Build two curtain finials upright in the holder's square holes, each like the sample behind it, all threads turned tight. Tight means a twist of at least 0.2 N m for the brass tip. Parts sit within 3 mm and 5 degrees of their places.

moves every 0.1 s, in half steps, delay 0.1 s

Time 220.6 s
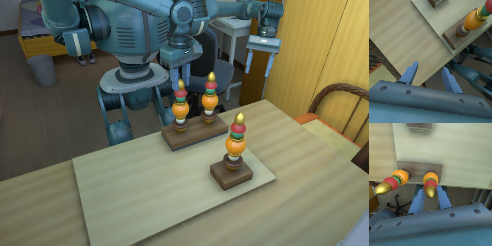C538 R497601421500600500436500423032e431518400 L566612462482591462409500541060e568579556

R499500497500388500500e497532475
R500500500499386502500
R500500500500386500500
R500502500500388500500
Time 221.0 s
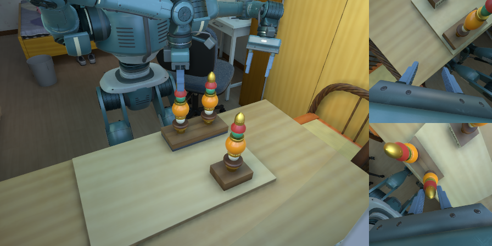C538 R497601420500600500514500401032e430526394 L566612462482591462409500541060e568579556

R500502500500388500500e501530484
R500500500499388502500
R500500500499388502500
R500500500500388500500
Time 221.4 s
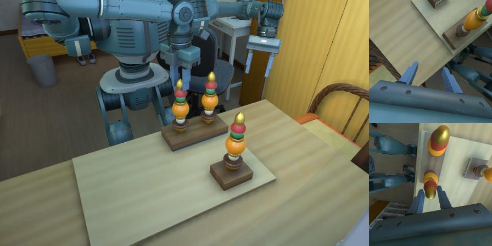C538 R497601420500600500583500444032e430533390 L566612462482591462409500541060e568579556

R500500500502388501500e500526488
R500500500500388500500
R500500500499388502500
R500500500499388502500
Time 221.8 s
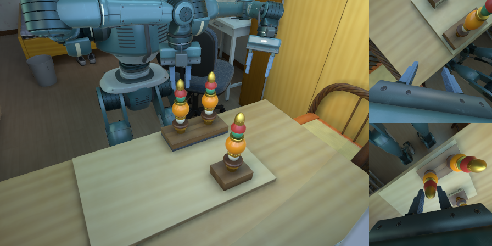C538 R497601420500600500597500523032e430539387 L566612462482591462409500541060e568579556

R500500500500388500500e504522493
R500500500500386500500
R500500500500386500500
R500502500499388502500e505520496
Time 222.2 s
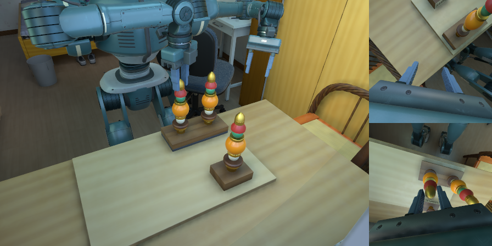C538 R497601420501600500549500587032e431544385 L566612462482591462409500541060e568579556

R500500500499388502500
R500500500499394502500
R500500500500434500500
R500500500500476500500
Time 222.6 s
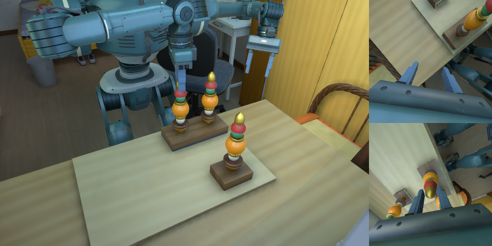C538 R497601420500600500470500595032e432549384 L566612462482591462409500541060e568579556

hold
hold
R500500500500546500468
R500500500500592500500e497476505
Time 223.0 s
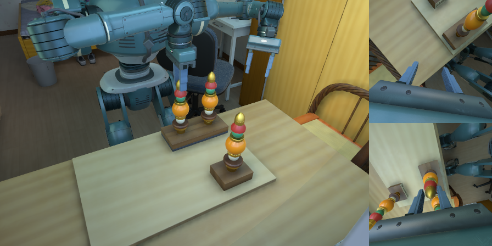C538 R497601420500600500460500592032e432550384 L566612462482591462409500541060e568579556

R500500500500612500500
R500500500501612498500
R500500500501612498500
R500500500500612500500
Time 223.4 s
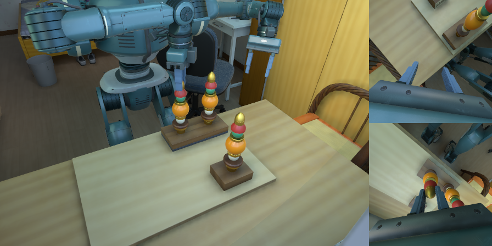C538 R497601420500600500532500595025e431545385 L566612462482591462409500541060e568579556

R502500501500614500500e499472509
R500500500501614498500
R500500500501612498500
R500500500501612498500e497472512
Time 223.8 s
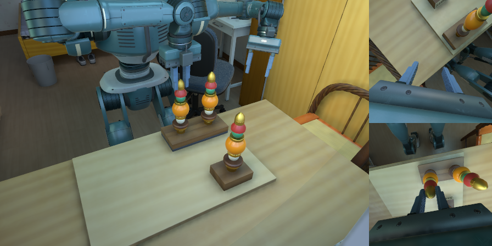C538 R497601420500600500592500540025e431540387 L566612462482591462409500541060e568579556

R502500501500612500500
R502500501498612499500
R500500500498612499500
R500500500499614497500e498468515
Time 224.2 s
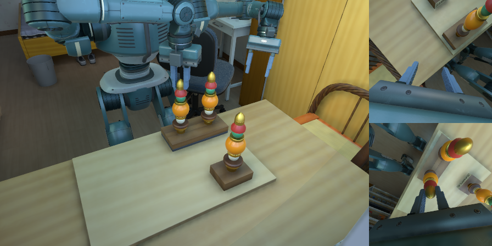C538 R497601420499600500592501460025e430535389 L566612462482591462409500541060e568579556

R500500500501614498500
R500500500500612500500
R500500500500612500500e500466523
R500500500500614500500
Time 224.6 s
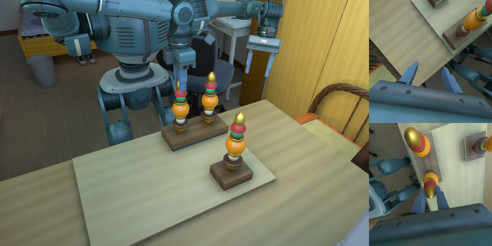C538 R497601420500600500532500405025e430528392 L566612462482591462409500541060e568579556

R500500500498614499500
R500500500500612500500
R500500500500612500500e506462532
R502500501500612500500
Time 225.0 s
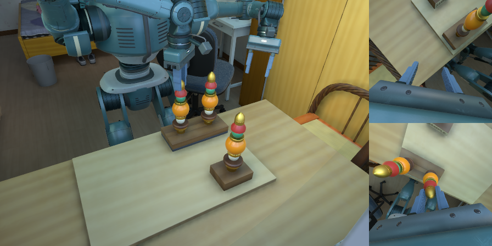C538 R497601420500600500451500413025e430521398 L566612462482591462409500541060e568579556

R500500500500612500500
R500500500500612500500
R500500500500612500500
R502500501500612500500
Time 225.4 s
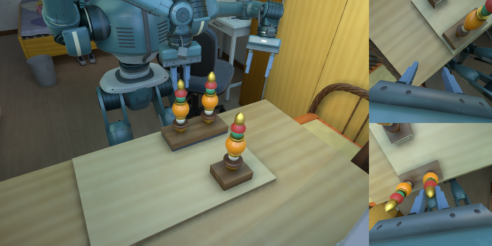C538 R497601420500600501403500477025e431513405 L566612462482591462409500541060e568579556

R500500500500612500500e513464555
R500500500500598500510
R500500500499520502507
R500500500499436502500
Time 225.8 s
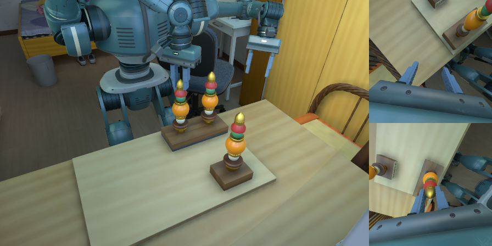C538 R497601420500600500415500553025e434506415 L566612462482591462409500541060e568579556

R500500500500396500500
R500500500500388500500
R500500500500386500500
R500500500500388500500
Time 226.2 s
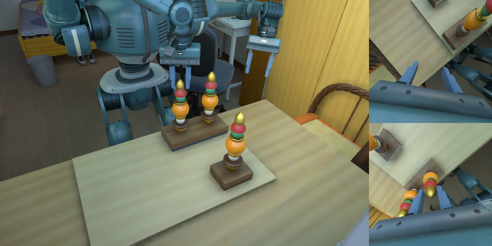C538 R497601421500600500400500495032e432512408 L566612462482591462409500541060e568579556

R498500499500388500500
R500500500500388500500
R500500500500388500500e497534470
R501500498500388500500
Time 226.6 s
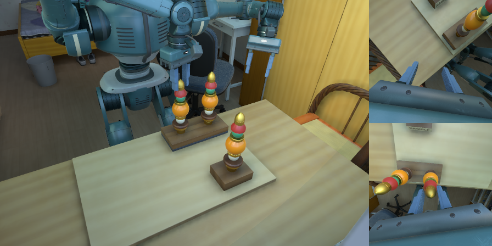C538 R497601421500600500437500423032e430520399 L566612462482591462409500541060e568579556

R500502500500388500500
R500502500500388500500
R500500500499388502500e500528481
R500500500499388502500
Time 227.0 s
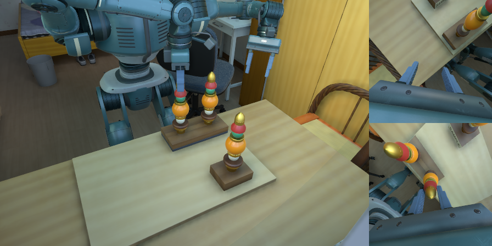C538 R497601420500600500514500401032e430528393 L566612462482591462409500541060e568579556

R500500500500388500500
R500500500500388500500
R500500500500388500500e500526488
R500500500499386502500
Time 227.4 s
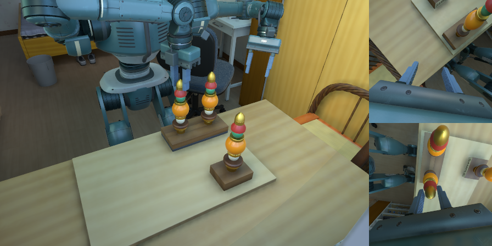C538 R497601420500600500583500444032e430534389 L566612462482591462409500541060e568579556

R500500500499386502500
R500500500502388501500
R500500500502388501500e501522491
R500500500500388500500
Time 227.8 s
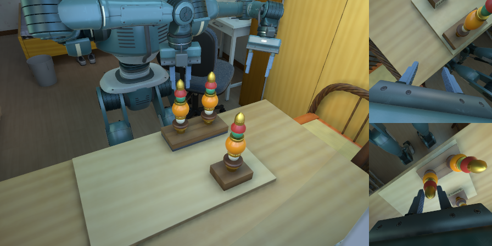C538 R497601420500600500597500523032e431540387 L566612462482591462409500541060e568579556

R500500500500388500500
R498502499499388502500
R500502500500386500500e503518495
R502500501500386500500
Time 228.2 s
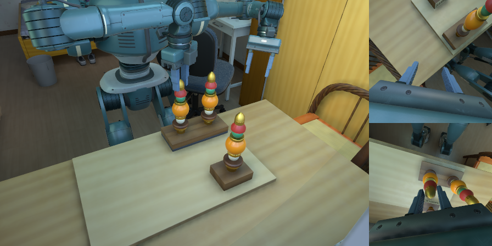C538 R497601420500600500549500587032e431545385 L566612462482591462409500541060e568579556

R500500500500388500500
R500500500499396502500
R500500500500434500500
R500500500500474500500
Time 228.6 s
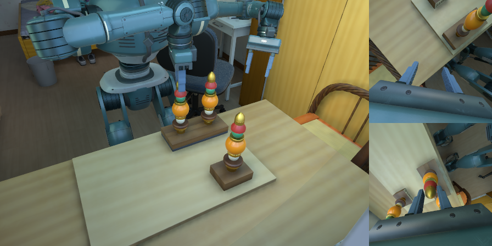C538 R497601420500600500470500595032e432550384 L566612462482591462409500541060e568579556

hold
hold
R500500500500546500468
R500500500500592500500e497478505
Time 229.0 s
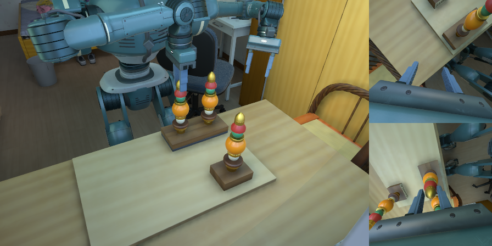C538 R497601420500600500459500591032e432550384 L566612462482591462409500541060e568579556

R500500500498610499500
R500500500500610500500
R500500500500610500500
R500500500500612500500
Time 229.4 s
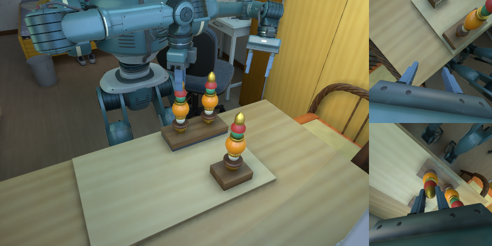C538 R497601420500600500531500595025e431546385 L566612462482591462409500541060e568579556

R500500500500610500500e497472508
R500500500500610500500
R500500500498610499500
R500500500498612499500
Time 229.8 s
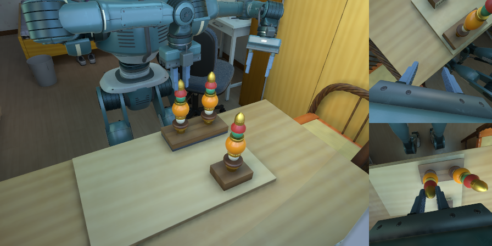C538 R497601420500600500590500543025e431541386 L566612462482591462409500541060e568579556

R500500500501612498500e495472511
R500500500501610498500
R500500500500610500500
R502500501500610500500
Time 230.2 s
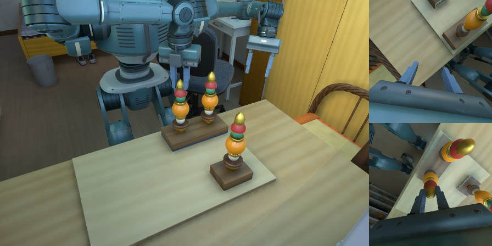C538 R497602420500600500593500464025e430535389 L566612462482591462409500541060e568579556

R502500501498610499500e499468516
R500500500498610499500
R500500500498610499500
R500500500500598500510e499468521
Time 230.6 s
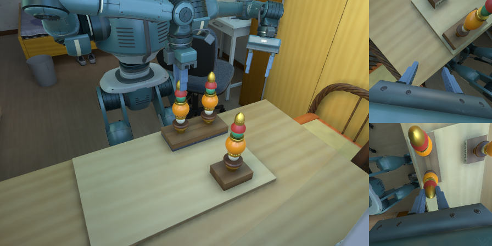C538 R497602420500600500538500407025e430529392 L566612462482591462409500541060e568579556

R500500500500528500507
R500500500498450499500
R500500500500412500500
R498500499500404500500
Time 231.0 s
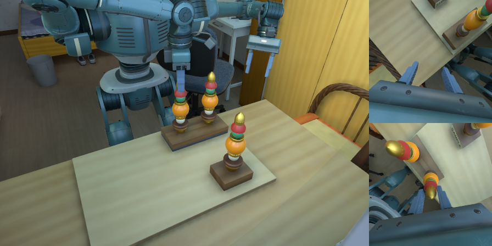C538 R497602421500600500516500401032e430527393 L566612462482591462409500541060e568579556

R501500498500404500500
R500500500500412500500e502520489
R500500500500444500500
hold
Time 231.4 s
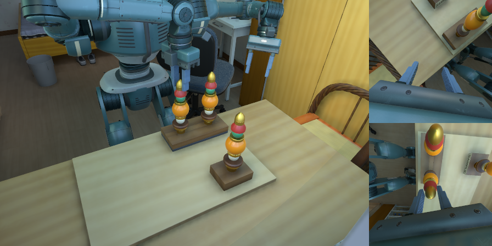C538 R497602421500600500575500434032e430533390 L566612462482591462409500541060e568579556

hold
hold
R500500500500530500468
R500500500500558500500
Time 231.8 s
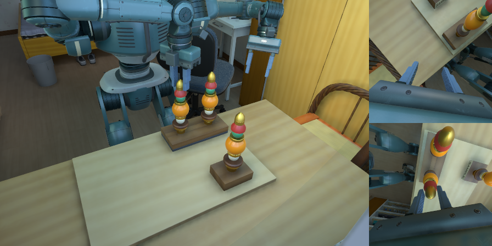C538 R497602421500600500581500441032e430534389 L566612462482591462409500541060e568579556

R500500500500570500500
R500500500500570500500
R500500500500568500500
R500500500500566500500e500476514
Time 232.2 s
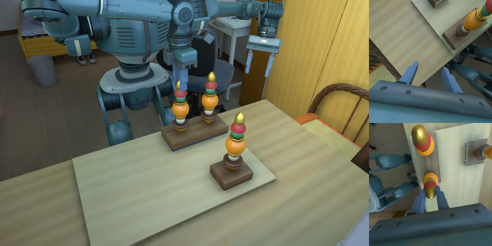C538 R497602420500600500546500411025e430531391 L566612462482591462409500541060e568579556

R500500500500566500500
R500500500500566500500
R500500500500564500500
R500500500500564500500
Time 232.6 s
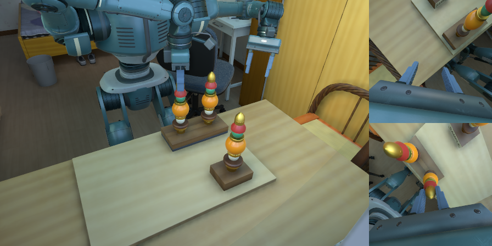C538 R497602420500600500498500400025e430526394 L566612462482591462409500541060e568579556

R500500500500566500500
R500500500500566500500
R502500501500564500500e502476520
R502500501500562500500
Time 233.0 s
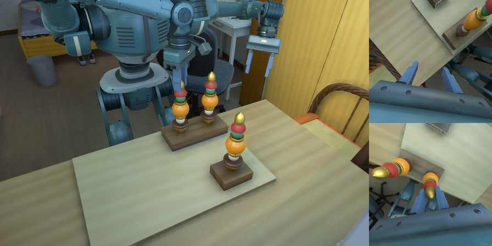C538 R497602420500600500452500412025e430522396 L566612462482591462409500541060e568579556

R500500500500548500500
R500500500500476500500
hold
hold
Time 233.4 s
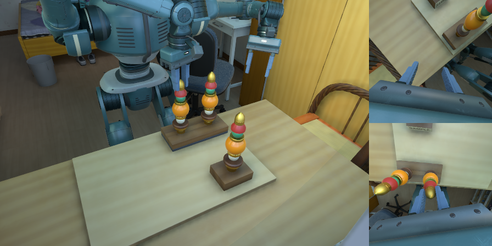C538 R497602420500600500436500423025e431520398 L566612462482591462409500541060e568579556

hold
hold
R500500500500514500500
R500500500500528500500
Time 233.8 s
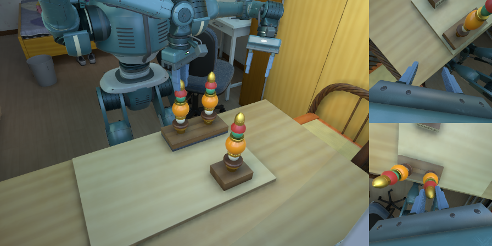C538 R497602420500600500441500419025e430521398 L566612462482591462409500541060e568579556

R500500500500534500500
R500500500500536500500
R500500500500538500500
R500500500500536500500
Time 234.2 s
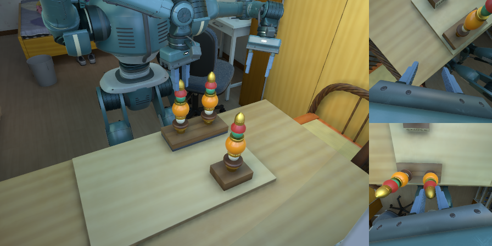C538 R497602420500600501423500437025e431519399 L566612462482591462409500541060e568579556

R500500500500526500500
R500500500500518500500
R500500500500514500500
R500500500500512500500
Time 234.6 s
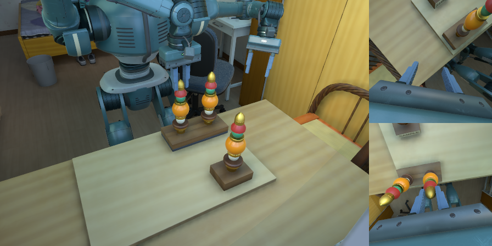C538 R497602420500600501413500451025e431518401 L566612462482591462409500541060e568579556

R500500500500512500500
R502500501500512500500
hold
hold
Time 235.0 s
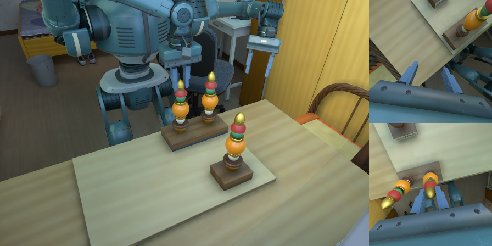C538 R497602420500600500409500458025e431517402 L566612462482591462409500541060e568579556

R500500500500502500500
hold
R500500500500502500511
hold
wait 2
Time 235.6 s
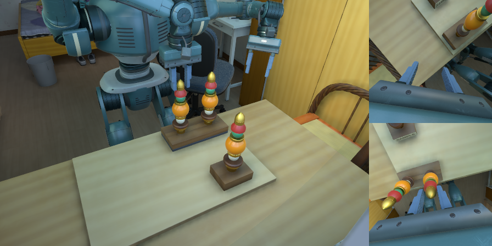C538 R497602420499600500409500459036e431517402 L566612462482591462409500541060e568579556

R500498500
R500484500
R500468500
R499452502
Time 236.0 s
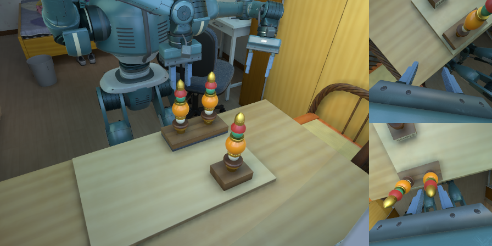C538 R497599420499600500409500459036e431516402 L566612462482591462409500541060e568579556

R496444500
R478444498
R457454494500500500524e447478505
R427474497e425480500
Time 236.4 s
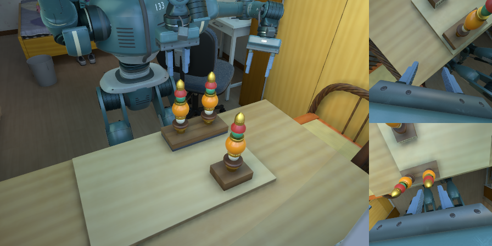C538 R494588420500600500409500459036e426513403 L566612462482591462409500541060e568579556

R403494496e407490494
R400506494e404500492
R409510490
R431508490
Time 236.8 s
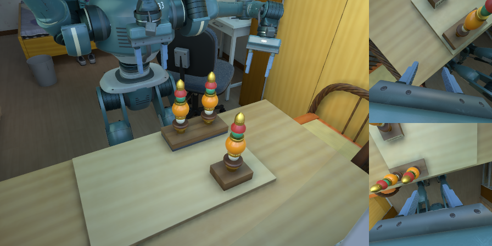C538 R475587419500600500409500459060e407510403 L565612462482591462409500541060e568579556

R453504492
R476500497
hold
hold
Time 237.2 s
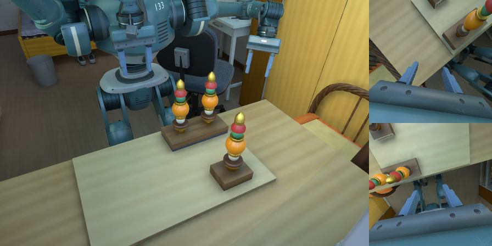C538 R466587418500600501409500459060e396512402 L566612462482591462409500541060e568579556

hold
hold
hold
hold
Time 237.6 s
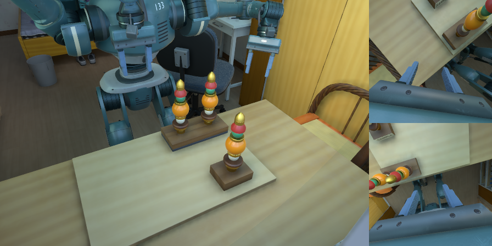C538 R466587418500600500409500459060e396512402 L566612462482591462409500541060e568579556

hold
hold
hold
hold
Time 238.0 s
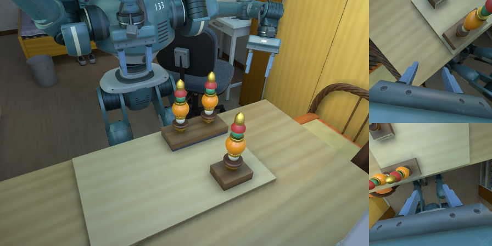C538 R466587418500600501409500459060e396512402 L566612462482591462409500541060e568579556

done
